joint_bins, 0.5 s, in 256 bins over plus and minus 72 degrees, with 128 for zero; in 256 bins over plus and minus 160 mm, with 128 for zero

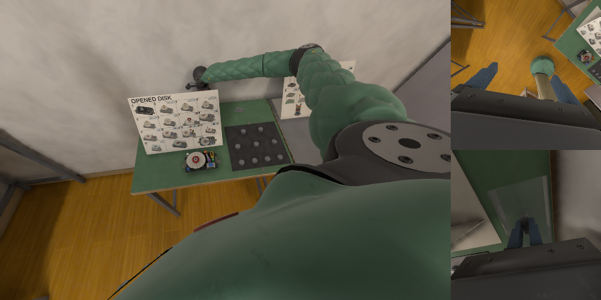R joints 71 45 -95 81 -101 70 -29, 853 -338 47, 0 0 -100, 92 -39 0, 13. L joints 160 78 -133 118 113 -106 38, 548 499 642, 0 0 -100, 0 -100 0, 110. Torso joints 870. Base. Head -32 58. Camera 122 -34 770, 45 -28 -85, -52 -85 1

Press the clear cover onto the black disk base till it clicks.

131 129 127 131 129 129 129 0 128 128 128 128 128 128 128 255 129 128 128 128 128 128
